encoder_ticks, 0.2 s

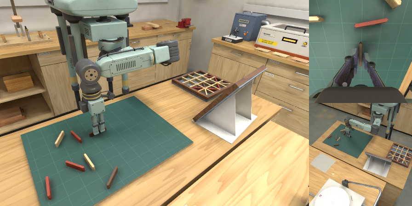R joints -24 107 84 118 -107 -88 -5, 563 -253 43, 0 0 -100, -100 -1 0, 15. Torso joints 617. Base. Camera 1146 -441 548, -65 53 -55, 61 79 4
1774,3262,3001,3386,825,1049,1993,15,617,0,0,2048

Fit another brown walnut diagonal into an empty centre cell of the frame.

1773,3262,3000,3388,824,1049,1993,0,617,0,0,2048
